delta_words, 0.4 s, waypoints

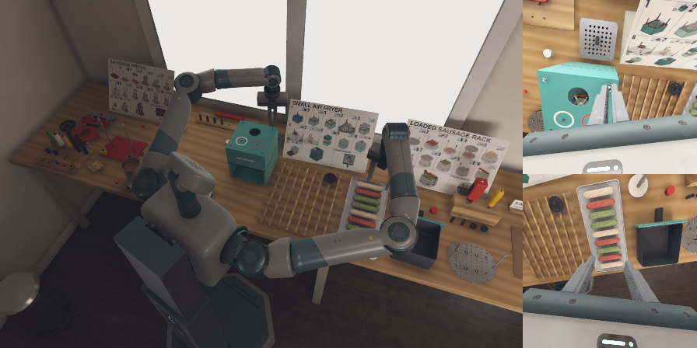R 401 1129 849, 0 100 0, 80 0 -61, 62. L 7 1185 1246, 0 100 0, 100 0 -7, 8. Base. Camera 1446, -3 78 62, 100 4 0

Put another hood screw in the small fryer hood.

R right 0 tipaway 0 L left 1 down 3 near 2 tipright 2 close 8 B500500500
